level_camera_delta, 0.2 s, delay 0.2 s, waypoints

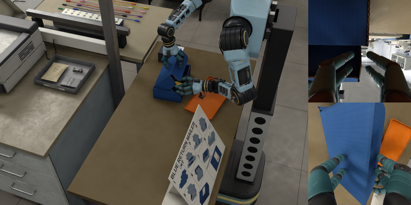R 61 1320 1543, 19 98 -6, 95 -20 -25, 64, tips 18 -39 131, 19 41 131, -19 40 131, -19 -39 131. L 82 1375 1425, -94 21 25, -26 1 -97, 25, tips 19 22 131, 19 -19 131, -19 -24 131, -19 21 131. Base. Camera 1491, -3 72 69, 100 4 0

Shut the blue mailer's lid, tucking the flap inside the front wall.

R498510502501500502481t500500500i500491500m500493500r500499500 L510480450494500476499t500499500i500499500m500500500r500500500 B500499500
